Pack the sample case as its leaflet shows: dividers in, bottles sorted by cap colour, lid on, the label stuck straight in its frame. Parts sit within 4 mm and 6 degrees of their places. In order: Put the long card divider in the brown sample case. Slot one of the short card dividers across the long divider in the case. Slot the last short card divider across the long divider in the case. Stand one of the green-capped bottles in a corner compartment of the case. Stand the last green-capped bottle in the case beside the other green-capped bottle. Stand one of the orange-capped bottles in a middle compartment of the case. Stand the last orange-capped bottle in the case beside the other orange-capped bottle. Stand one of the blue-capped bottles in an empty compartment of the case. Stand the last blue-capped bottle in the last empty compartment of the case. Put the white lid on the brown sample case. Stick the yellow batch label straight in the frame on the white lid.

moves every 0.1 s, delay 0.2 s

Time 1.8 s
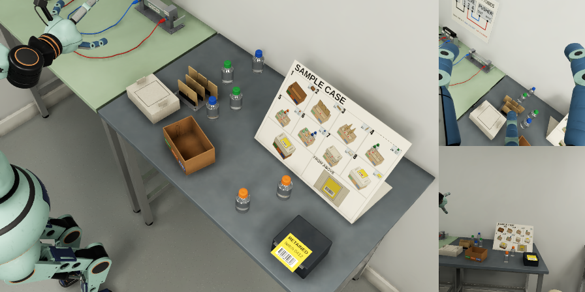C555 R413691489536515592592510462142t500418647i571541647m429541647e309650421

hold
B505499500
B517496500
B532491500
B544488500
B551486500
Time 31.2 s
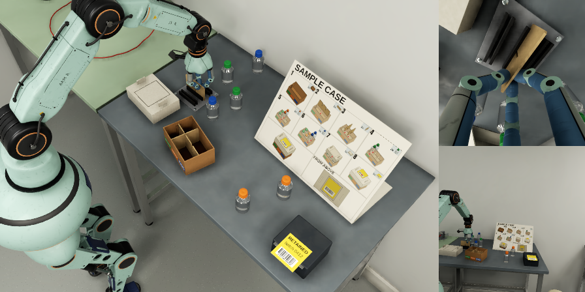C555 R480792523501600500571500571005t500488647i509506647m492505648e423680478

Rt500531480i467481471m529482471
Rt500531477i468479468m532480467
Rt500530478m531479468
Ri468480468
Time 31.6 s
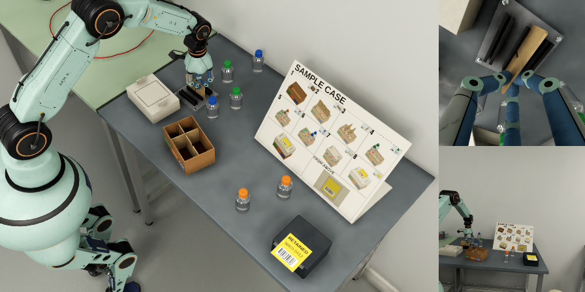C555 R480792523500600499571500571000t500492646i505505645m495505645e423680478

Rt500529479
hold
R501499500
R501496500
R500491500
R499484499500501500500
R499479497500502500500
R499477493501505500500m532480468
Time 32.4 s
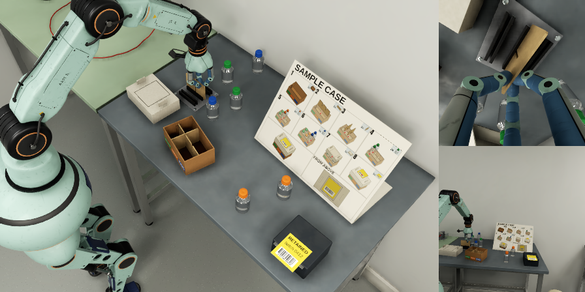C555 R480790523500600499571500570000t500492646i505505645m495505645e422679477

R498478488500509500500
R497482484500514500500
R497486480500517501500
R497488478500518501500
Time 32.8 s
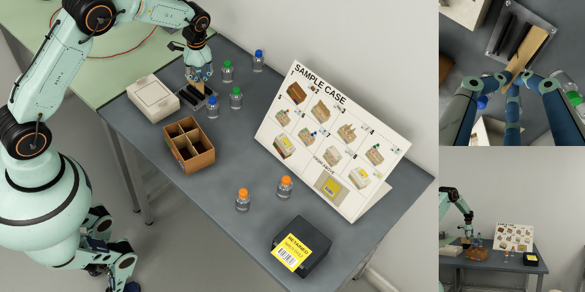C555 R479780519501600500578499563000t500492646i505505645m495505645e418672472

R497488476500519500500
R496489476500519500500
R496490476500519500500
R497492477500519500500
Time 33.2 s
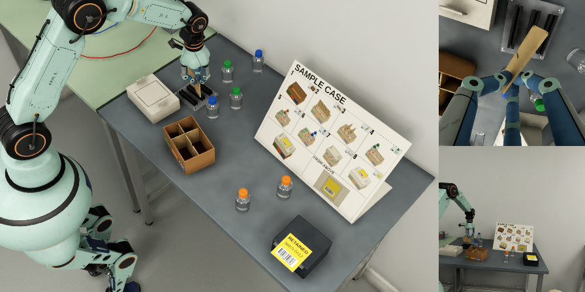C555 R478775511501600500591499542000t500492646i505505645m495505645e416668467

R497493476500519501500
R496495475500519501500
R496497474499519500500
R496497474499519500500
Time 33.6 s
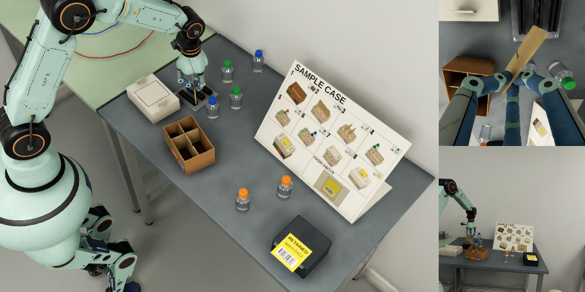C555 R477771500501600501599499514000t500492646i505505645m495505645e412663461

R497497475500519500500
R497498475500519500500
R496498474500519501500
R496498474500519501500
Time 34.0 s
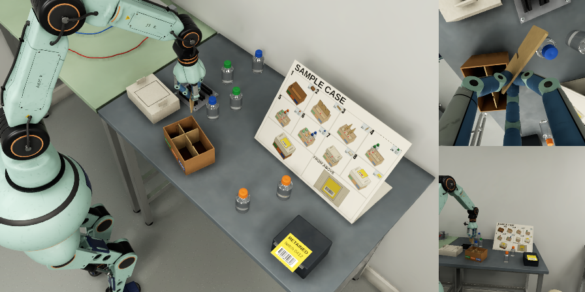C555 R475770489501600500599499485000t500492646i505505645m495505645e409660456

R496498474500519500500
R496498474499519500500
R496498474499519500500
R497498475500518500500
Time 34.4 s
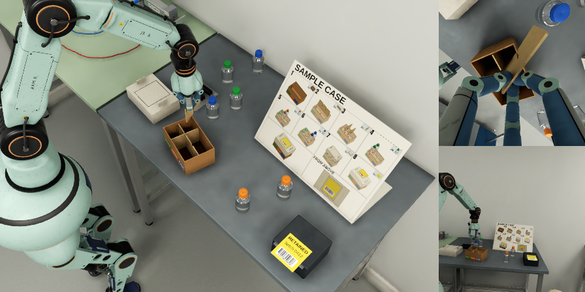C555 R474769478500600500590500457000t500492646i505505645m495505645e406657451

R497500475500519500500
R497503475500519500500
R496505475500519500500
R497506478500517500500
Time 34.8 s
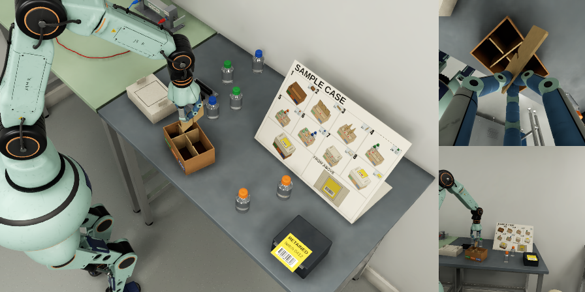C555 R472768466501600500574500433000t500492646i505505645m495505645e403655447

R497506482499514500500
R498505487499510500500
R499503491500506500500
R500501496500503500500
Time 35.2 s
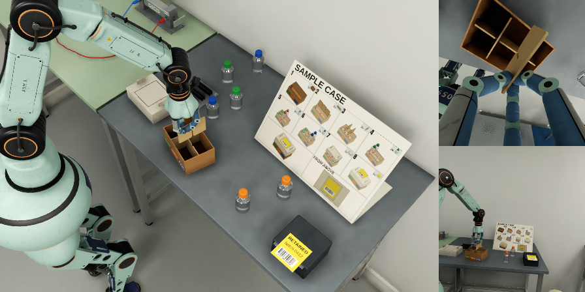C555 R471771457501600500555500416000t500492646i505505645m495505645e402654445

R500500499
hold
hold
hold
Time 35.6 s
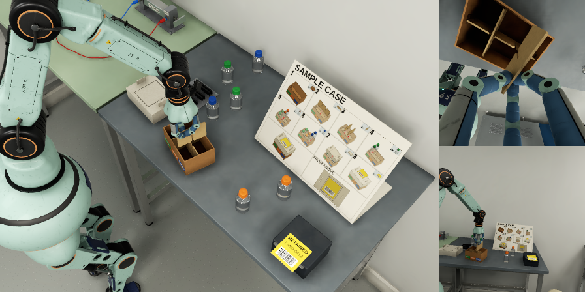C555 R471772454501600500550499413000t500492646i505505645m495505645e403654444

R499500500
R499501500
hold
R499501500500500501500
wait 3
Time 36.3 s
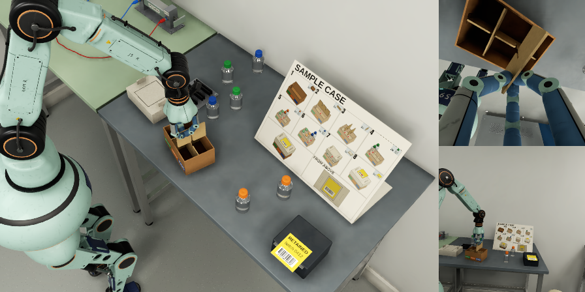C555 R470772454500600500550500413000t500492646i505505645m495505645e403654444

R500502501500499500500
R500506501
R500510501
R500513501
R501514500
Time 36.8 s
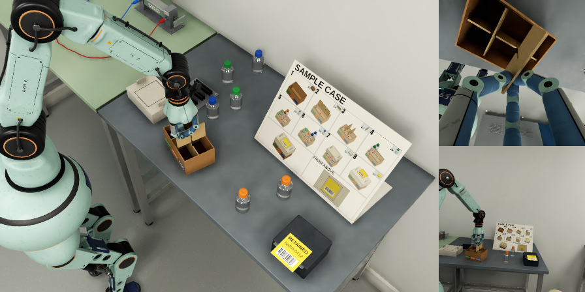C555 R470773455500600500550500414000t500492646i505505645m495505645e403654445

R501515500
R500515500
R500515500499500499500
R500515500
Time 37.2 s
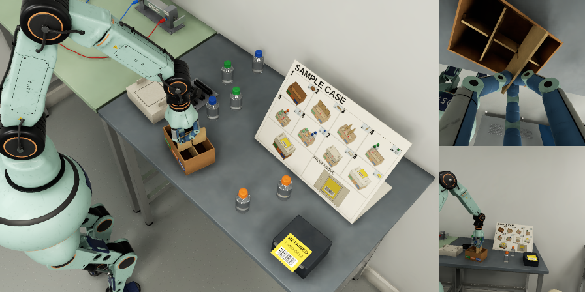C555 R470779455500600500550500414000t500492646i505505645m495505645e407656445

R500514500
R500513500
R500512500
R500508500
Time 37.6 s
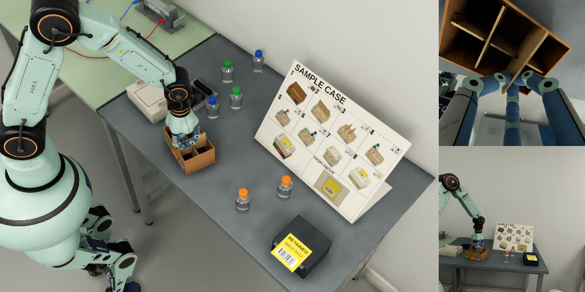C555 R470786455500600499551499414000t500492646i505505645m495505645e411658446

R500505500t500523485i474484477m526484477
Rt500508496i490494494m510494494
Rt500499500i501500500m499500500
Rt500497500i503501500m497501500
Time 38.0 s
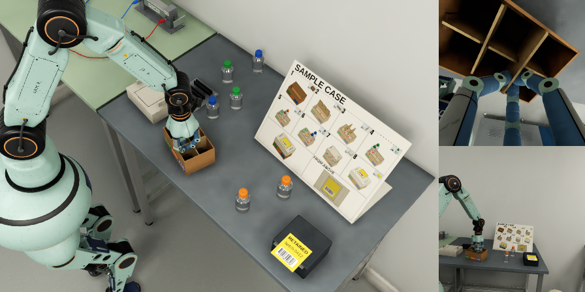C555 R470790455501600499551499414000t500492646i505505645m495505645e414660447

Rt500496499i503502499m496502499
hold
Ri502501500m498501500
Rt500499500i502500501m498501501
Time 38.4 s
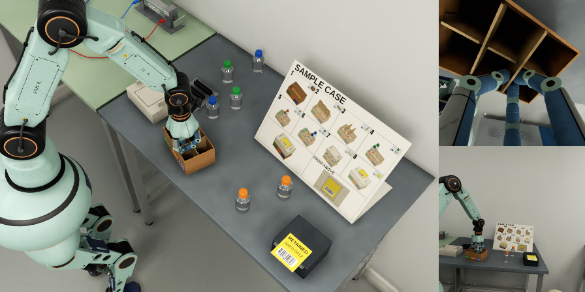C555 R470790455501600499551499414006t500488646i508507645m492507645e414660447

Rt500499501i503500501m498500501
Rt500499501i503500501m498500501
Rt500499501i503500501m498500501
hold
hold
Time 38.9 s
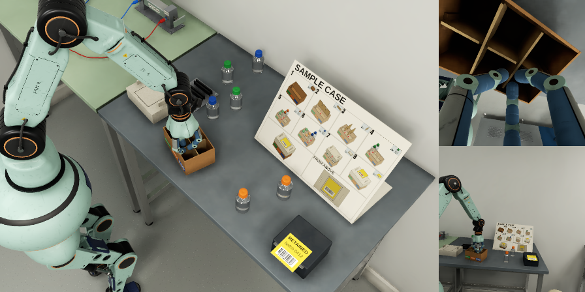C555 R470790455501600499551499414011t500486647i511507646m489507646e414660447

R500496500m499500500
R500491500
R501485503501499500500
R503482509501498499500
R506482519500496497500
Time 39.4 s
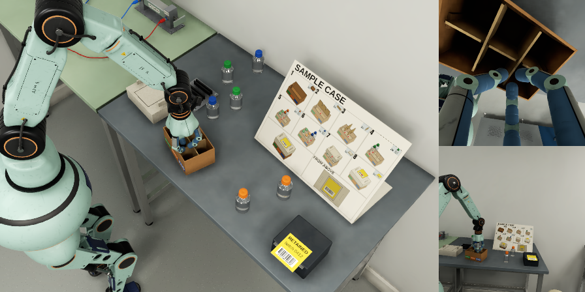C555 R470787455501600499551499414013t500486647i512507646m487507647e412659447

R510485528500494496500t500494500i505503500m495503500
R513490538501491495500t500485500i513507500m488507500
R515496545502489493500i512507500m488507500
R517498549502489492500
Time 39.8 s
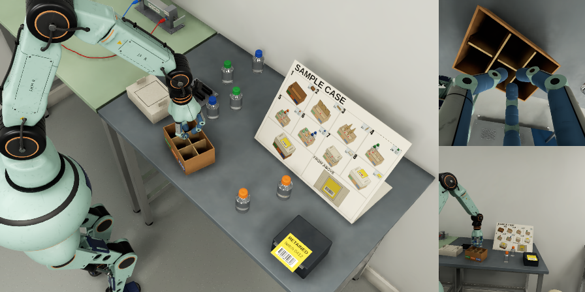C555 R474779467506600500559496419022t500480647i516509646m484510647e408658449

R518498551502489492500
R517499550503489493500
R517499549503488493500
R518499549503488493500
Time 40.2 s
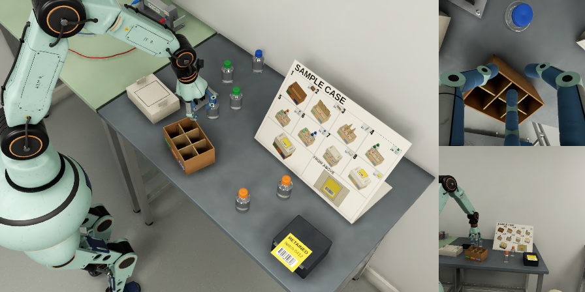C555 R481779486516599504569492428041t500471647i525514646m475515647e410660455

R518499550504489492500
R517498549504489492500
R517498549504488493500
R518499549504488493500
